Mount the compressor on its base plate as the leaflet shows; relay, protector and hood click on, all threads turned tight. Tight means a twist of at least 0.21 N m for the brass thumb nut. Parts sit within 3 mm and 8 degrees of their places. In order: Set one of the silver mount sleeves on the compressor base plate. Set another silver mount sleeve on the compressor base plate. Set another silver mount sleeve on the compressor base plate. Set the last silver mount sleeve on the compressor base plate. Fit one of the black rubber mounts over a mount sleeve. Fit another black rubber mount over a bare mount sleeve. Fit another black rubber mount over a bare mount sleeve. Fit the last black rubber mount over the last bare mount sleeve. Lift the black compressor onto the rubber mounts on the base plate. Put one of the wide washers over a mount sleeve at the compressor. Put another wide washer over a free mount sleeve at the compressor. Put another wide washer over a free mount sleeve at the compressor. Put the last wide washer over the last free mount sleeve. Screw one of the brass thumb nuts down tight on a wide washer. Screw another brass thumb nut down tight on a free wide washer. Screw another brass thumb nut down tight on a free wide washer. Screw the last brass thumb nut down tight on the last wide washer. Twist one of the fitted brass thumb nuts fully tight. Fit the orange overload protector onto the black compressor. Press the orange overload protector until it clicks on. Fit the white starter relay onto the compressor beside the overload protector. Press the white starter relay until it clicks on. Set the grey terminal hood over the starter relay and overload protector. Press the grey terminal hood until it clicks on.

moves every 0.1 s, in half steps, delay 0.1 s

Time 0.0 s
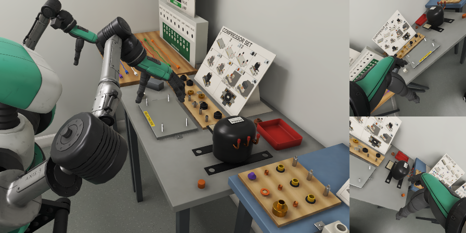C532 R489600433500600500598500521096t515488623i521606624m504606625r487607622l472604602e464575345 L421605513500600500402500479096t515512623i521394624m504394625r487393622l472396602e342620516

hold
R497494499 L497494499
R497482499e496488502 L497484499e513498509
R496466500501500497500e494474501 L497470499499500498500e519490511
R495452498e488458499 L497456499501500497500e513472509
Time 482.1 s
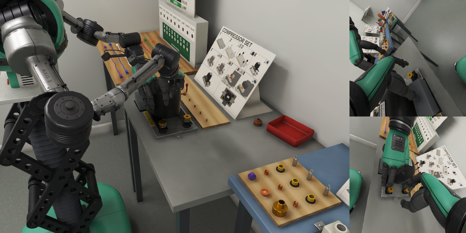C532 R494623471500600500515500599034t515522624i524571625m506571625r490540566l479539559e443584380 L472634490515599506464500593096t515509624i523399626m506397626r490460565l478460558e406598575

L499522503
L499528503r500500501
L500532504l500501501
L501536506
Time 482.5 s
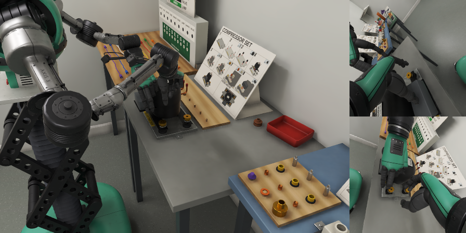C532 R493623471500600500515500599034t515522624i524571625m506571625r490540566l479539559e443584380 L472636489515599508464498593096t512514622i523399626m506397626r490460566l479461559e406599573

L501538511t504494502
Lt506492503
Lt507490504
Lt508489504
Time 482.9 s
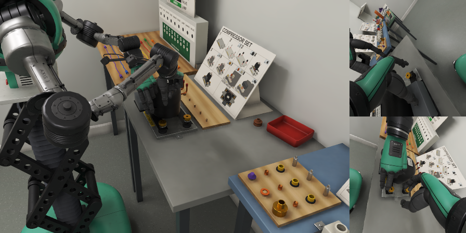C532 R493623471500600500515499599034t515522624i524571625m506571625r490540566l479539559e443584380 L472637489514598510463496593096t511515621i523399626m506397626r490460566l479461560e407599572

Lt509488504
R506500504500502500500t500502500i500498500m500498500 L500530513t509487504
R518504500502508499500t500504500i500496500m500495500 L500516513t510486504
R536510496503516496500t500504500 L502498513t510486504
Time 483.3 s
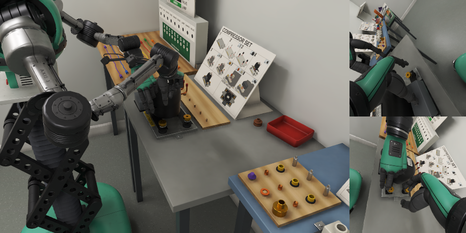C532 R493623471500600501516499599032t515523624i524570625m506570625r490540566l479539559e443584380 L472637489514598511463495593096t512514622i523399626m506397626r490460566l479461560e407598572

R556516491505526496500t500504500i499498500m500498500 L502484508t511487504
R568518485508532494500t501519495i498491498m500492497r500501498l500501499 L499470503t509489503
R574518482510536493500t500501500i500499500m500499500r499500500l500500501 L496452502t505493502
R574518482509538491500t501511497i500494499m500494498r500500499l500500499 L497440512495498498500t497503499e505476520
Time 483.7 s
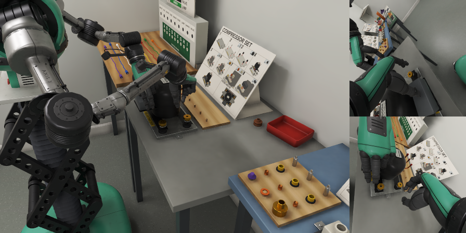C532 R506626469504600505534494594013t516535622i523563624m506563624r490541565l479539559e443585381 L472632491514599507464498593088t522500626i523399626m506397626r490460566l479461560e407598574

R574520482507538492500t499491502i501504501m500504501r500500501l500500501 L496444546496492502500t493509498
R575522484507538492500m500503501 L495454582495486504500t493509498
R575520486509538491500r500500501 L493468605495484507500
R574520487509538491500m500502501 L491476611495482509500
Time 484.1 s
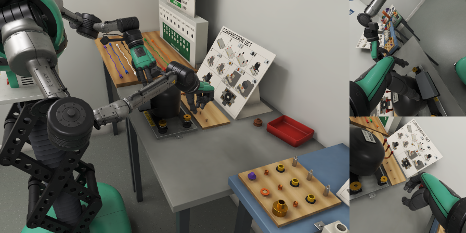C532 R521630466510599509557487581021t515529624i524565625m506565625r490540566l478539560e442589383 L471621502513599505458501591095t516508624i523399626m506397626r490460566l479461560e404593582

R575520486509538491500 L491480611495482509500
R575520484508538489500 L492480608497482508500
R576520483506538490500 L492482608497482508500
R575520484507538492500 L491480611496482506500
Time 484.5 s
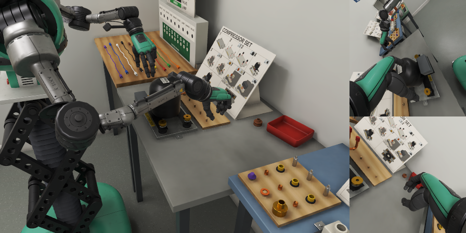C532 R537635463519598511576478562024t515527624i524566625m506566625r490540566l478539560e443595389 L469617525507600503446501584096t515509624i523399626m506397626r490460566l479461560e392587594

R575520486509538491500 L491480611496482506500
R573520485509536491500 L491482606497484508500
R561514489505530493500 L493486588497486508500
R545510492504522494500 L495488564498490505500
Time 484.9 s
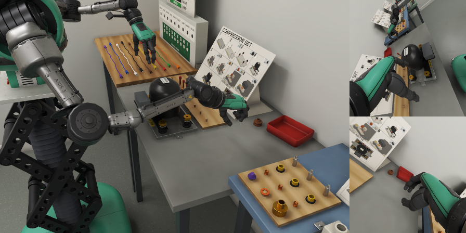C532 R552639459526596511588472539024t515527624i524566625m506566625r490540566l478539560e446601399 L467613547502600501436501577096t515509624i523399626m506397626r490460566l479461560e379580601

R524506495502512495500 L497494535
R508502498501506497500
hold
hold
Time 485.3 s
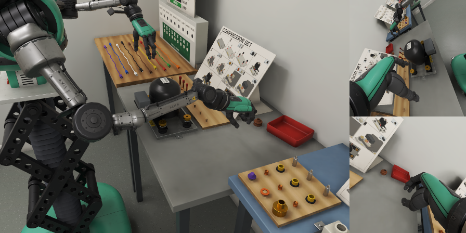C532 R557640459529595511590469531024t515527624i524566625m506566625r490540566l478539560e447603405 L466612553500600500434500575096t515509624i523399626m506397626r490460566l479461560e375578603

hold
R500500500
hold
L499500498
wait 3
R500498500
hold
Re502508499 L500498500e501504502
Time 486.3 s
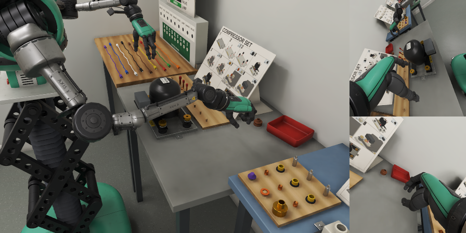C532 R557640459529595510590469531024t515527624i524566625m506566625r490540566l478539560e447603405 L466612553500600500434500575096t515509624i523399626m506397626r490460566l479461560e376578603

R500498500e503514496 Le504508503
Re503518496 Le504514505
Re505518496 Le504516505
Re505520493 Le506518504
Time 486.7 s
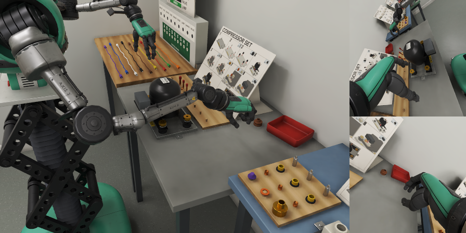C532 R557640459529595510590469531024t515527624i524566625m506566625r490540566l478539560e447605404 L466612553500600500434500575096t515509624i523399626m506397626r490460566l479461560e376579604

R500496500e507524492 L500498500e507522505
Re507526492 Le509524505
Re507528492 Le510526506
Re509530491 L500496500e512528506
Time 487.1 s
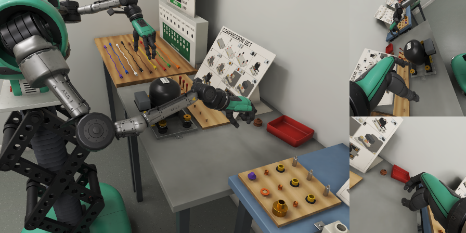C532 R557640459529595510590469531024t515527624i524566625m506566625r490540566l478539560e448610403 L466612553500600500434500575096t515509624i523399626m506397626r490460566l479461560e378584605

R500498500e511534490 Le512530507
Re512534492 Le514534507
Re512534492 Le516534506
Re514534491 Le517532507
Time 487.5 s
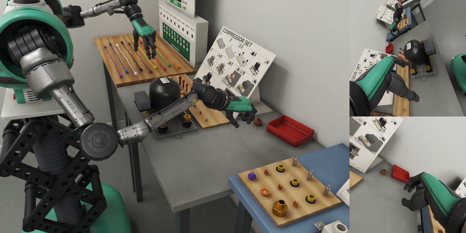C532 R557640459529595510590469531024t515527624i524566625m506566625r490540566l478539560e450617401 L466612553500600500434500575096t515509624i523399626m506397626r490460566l479461560e380590606

Re514536493 L500498500e519534507
Re514536493 L500498500500498500500e519536507
Re515534495 Le520534506
R499498498e517534494 Le523534507
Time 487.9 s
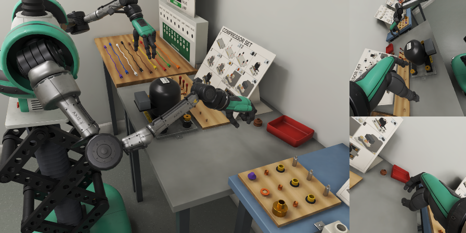C532 R557639459529595511590469531024t515527624i524566625m506566625r490540566l478539560e453624400 L466612553500600500434500575096t515509624i523399626m506397626r490460566l479461560e384597607

Re517534494 Le525536506
Re518534496 Le525536506
Re519534498 Le527534505
Re521534497 Le528534507
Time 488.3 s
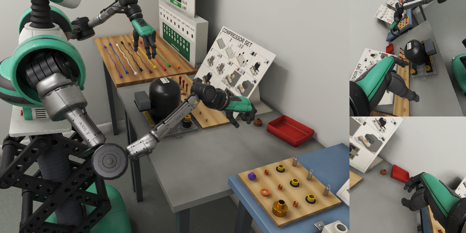C532 R557639459529595511590469531024t515527624i524566625m506566625r490540566l478539560e458633399 L466612553500600500433500575096t515509624i523399626m506397626r490460566l479461560e390606609

R500500500e522536496 Le531534505
Re523536498 Le534536506
Re524536500 L501500502e536536505
Re524536500 Le536534505
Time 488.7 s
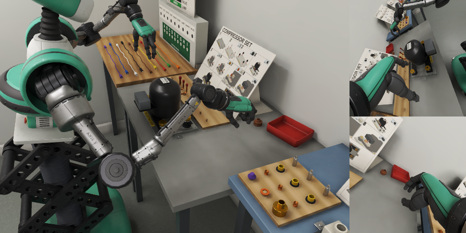C532 R557640459529595511590469531024t515527624i524566625m506566625r490540566l478539560e461639398 L466612553501600500434500575096t515509624i523399626m506397626r490460566l479461560e395612610

R500500500e522530500 L500500500e533530504
Re518524500 Le528524502
Re516520501 Le521518503
Re512518501 L500500500e519516502
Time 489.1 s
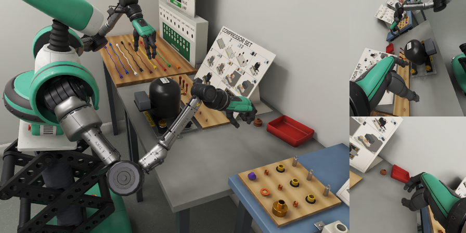C532 R557640459529595511590469532024t515527624i524566625m506566625r490540566l478539560e466645398 L466612553500600500434500575096t515509624i523399626m506397626r490460566l479461560e401618611

R500502500e510516502 Le516514501
R500502500e507510501 L502502499
R498504501e504508500 L500504500
hold
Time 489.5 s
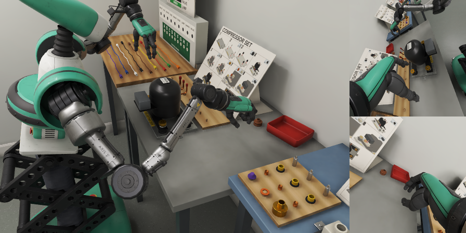C532 R557640459529595511590469531024t515527624i524566625m506566625r490540566l478539560e468648399 L466612553500600500434500575096t515509624i523399626m506397626r490460566l479461560e405621611

hold
hold
hold
hold
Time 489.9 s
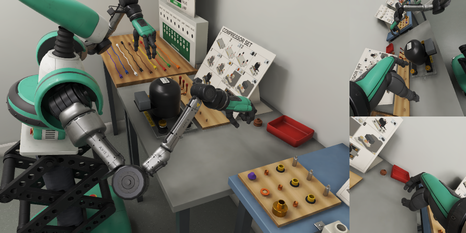C532 R557640459529595511590469532024t515527624i524566625m506566625r490540566l478539560e468649399 L466612553500600500434500575096t515509624i523399626m506397626r490460566l479461560e405621611

R503502501
R519506507
R539510512
R563514521
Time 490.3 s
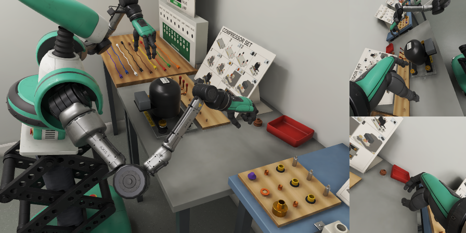C532 R559640460529595511590469532024t515527624i524566625m506566625r490540566l478539560e469649399 L466612553500600500434500575096t515509624i523399626m506397626r490460566l479461560e405621611

R581518526
R591520527
R593522528 L500500500
R593522528
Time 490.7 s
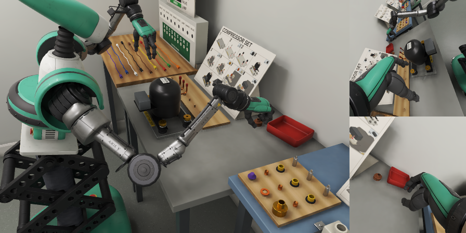C532 R576644465528595511590470532024t515527624i524566625m506566625r490540566l478539560e477647409 L466612553500600500434500575096t515509624i523399626m506397626r490460566l479461560e405621611

R593524528
R584526526499500498500
R571528524
R557528517
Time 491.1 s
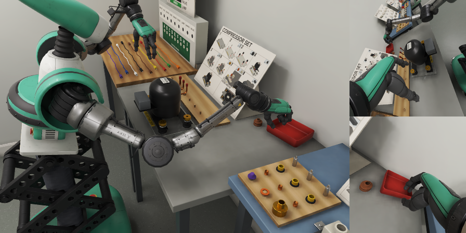C532 R594649470528595510590470532024t515527624i524566625m506567625r490540566l478539560e486641423 L466612553500600500434500575096t515509624i523399626m506397626r490460566l479461560e405621611

R544524512
R523514507
R508506503
hold
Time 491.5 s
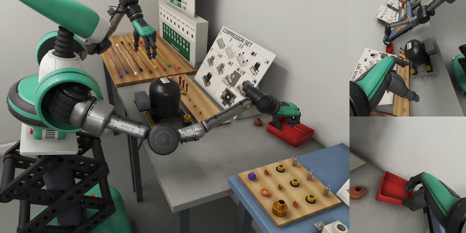C532 R602653473529595510590470532024t515527624i524566625m506567625r490540566l478539560e490636432 L466612553500600500434500575096t515509624i523399626m506397626r490460566l479461560e405621611

hold
R492512497
R486528493
R488538493
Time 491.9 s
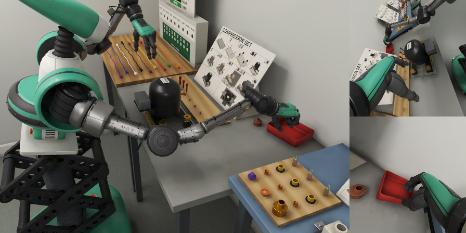C532 R601655472529595510590469532024t515527624i524566625m506567625r490540566l478539560e489637431 L466612553500600500434500575096t515509624i523399626m506397626r490460566l479461560e405621611

R494538496
R490530498
R483520497
R474510492
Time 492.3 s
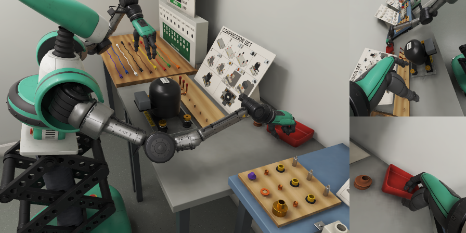C532 R599662472529595510590469532024t515527624i524566625m506567625r490540566l478539560e487642429 L466612553500600500434500575096t515509624i523399626m506397626r490460566l479461560e405621611

R470502492
R467500491
R468500493
R467500491
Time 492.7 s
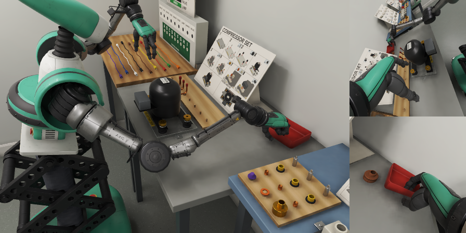C532 R592663470529595510590469532024t515527624i524566625m506567625r490540566l478539560e483646424 L466612553500600500434500575096t515509624i523399626m506397626r490460566l479461560e405621611

R467500491
R469500491
R472498493
R486492498
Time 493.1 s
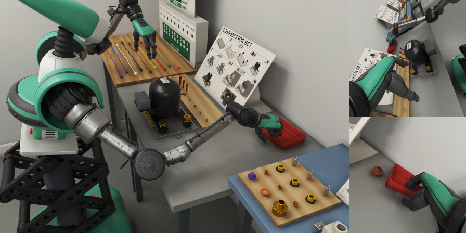C532 R585663468529595510590469532024t515527624i524566625m506567625r490540566l478539560e478651417 L466612553500600500434500575096t515509624i523399626m506397626r490460566l479461560e405621611

R501484502
R506466504
R501446502
R479436492
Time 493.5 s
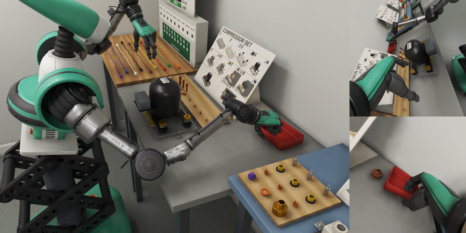C532 R586658469529595510590469532024t515527624i524566625m506567625r490540566l478539560e479649418 L466612553500600500434500575096t515509624i523399626m506397626r490460566l479461560e405621611

R458434482
R439438474
R429442472
R435452476
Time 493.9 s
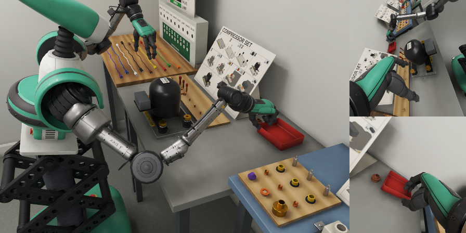C532 R576645465529595510590469532024t515527624i524566625m506567625r490540566l478539560e479647413 L466612553500600500434500575096t515509624i523399626m506397626r490460566l479461560e405621611

R448462480e486492462
R471478490
R489494496
hold
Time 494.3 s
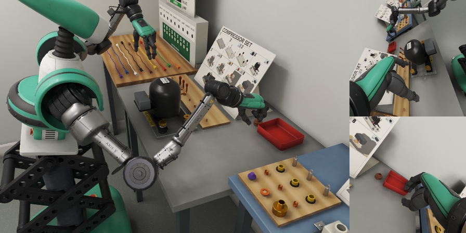C532 R567639462529595510590469532024t515527624i524566625m506567625r490540566l478539560e475647405 L466612553500600500434500575096t515509624i523399626m506397626r490460566l479461560e405621611

hold
hold
hold
hold
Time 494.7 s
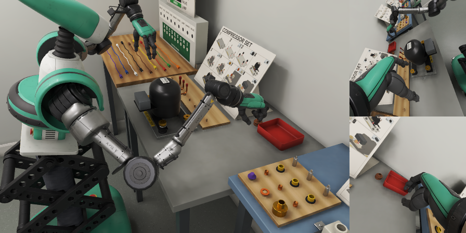C532 R567638462529595510590469532024t515527624i524566625m506567625r490540566l478539560e475646405 L466612553500600500434500575096t515509624i523399626m506397626r490460566l479461560e405621611

hold
hold
hold
hold
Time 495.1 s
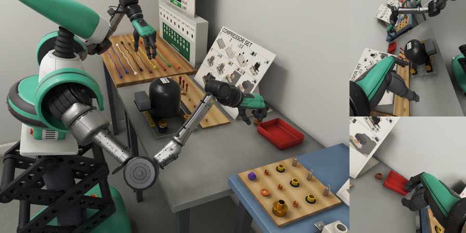C532 R568639462529595510590469532024t515527624i524566625m506567625r490540566l478539560e475646405 L466612553500600500434500575096t515509624i523399626m506397626r490460566l479461560e405621611

done
